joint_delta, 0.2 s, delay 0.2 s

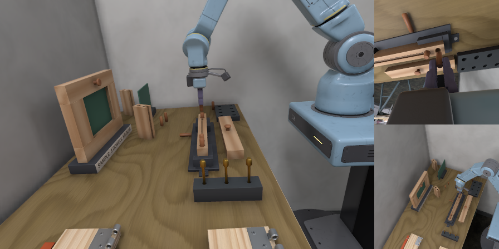R joints 9 33 2 116 -11 35 -15, 508 -57 109, 0 0 -100, 1 -100 0, 11. Torso joints 530. Base. Camera 487 703 328, 10 -92 -37, -99 -7 -9

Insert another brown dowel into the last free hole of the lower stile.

R497501501505502494505489 B500500500
